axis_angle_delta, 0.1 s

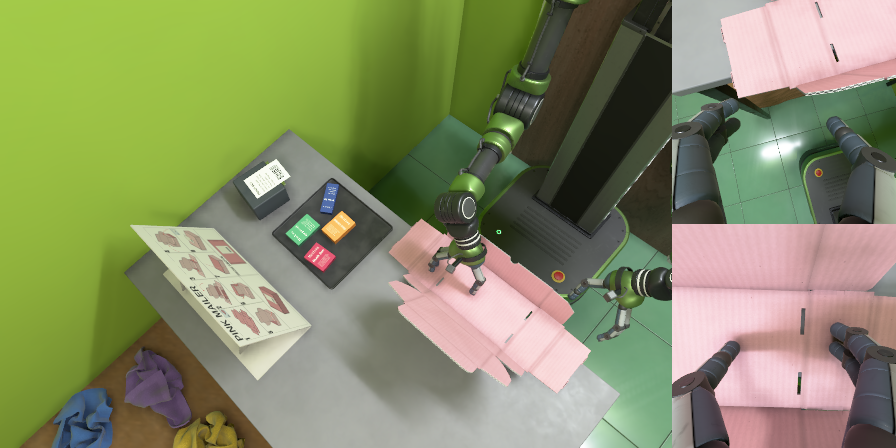R 606 -47 21, 32 1 -95, 13 -99 3, 100, tips 0 -59 145, 12 58 147, -12 58 146. L 468 252 43, 54 -13 -83, -33 -94 -7, 97, tips 0 57 146, 12 -56 147, -12 -57 147. Base. Camera 1033 159 1304, -23 -38 -90, -71 70 -12

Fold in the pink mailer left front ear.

right position: -0.2 0.0 -1.5; rotation: -0.79 0.57 0.24 0.6; gripper: 10.3; thumb: 0.0 -0.4 0.0; index: 0.0 0.0 0.0; middle: 0.0 -0.4 0.1
left position: 0.1 0.3 -0.4; rotation: 0.25 0.88 0.40 1.1; gripper: 9.7; thumb: 0.0 0.0 0.0; index: 0.0 0.0 0.0; middle: 0.0 0.0 0.0
base: 0.0 0.0 0.0
